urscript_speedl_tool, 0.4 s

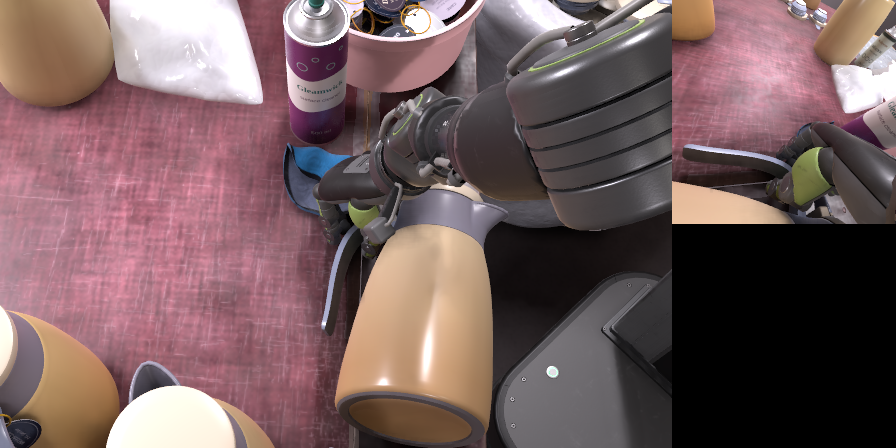R 32 822 362, 13 94 -33, -75 31 59, 27, tips 16 27 114, 25 70 114, 6 72 113, -12 47 63, -26 44 58. Camera 845, 2 91 42, 100 -2 0

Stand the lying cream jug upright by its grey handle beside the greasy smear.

speedl(in_tool([0.000, 0.000, 0.000, 0.00, 0.00, 0.00]), a=5)
rq_move(225)
set_thumb([0.000, 0.026, 0.002])
set_index([0.001, -0.037, -0.005])
set_middle([0.000, -0.018, 0.001])
set_ring([0.000, 0.000, 0.000])
set_little([0.000, 0.000, 0.000])
